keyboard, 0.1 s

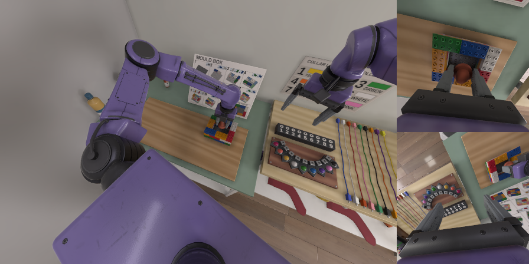R 344 350 282, 0 100 0, -79 0 62, 94. L 130 593 405, -1 100 0, 93 0 -37, 42. Base. Head 38 59. Camera 704, 0 86 51, 100 0 0

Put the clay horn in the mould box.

L> x4
